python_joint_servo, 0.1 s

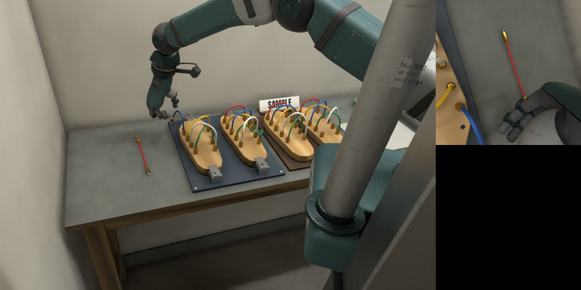R joints -68 60 60 47 -83, 338 611 90, 60 -12 -79, -65 50 -57, 22, tips 15 28 124, 21 65 125, 4 66 125. Torso joints 683. Base. Camera -436 279 612, 77 18 -61, 27 -96 6
arm.servo_j([-1.191, 1.052, 1.053, 0.816, -1.456])
arm.gripper.move(0.022)
arm.move_thumb(0.015, 0.028, 0.124)
arm.move_index(0.021, 0.065, 0.125)
arm.move_middle(0.004, 0.066, 0.125)
torso.move(0.683)
base.move(0.000, 0.000, 0.000)

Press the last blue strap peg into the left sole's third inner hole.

arm.servo_j([-1.188, 1.109, 0.952, 0.910, -1.610])
arm.move_thumb(0.016, 0.028, 0.124)
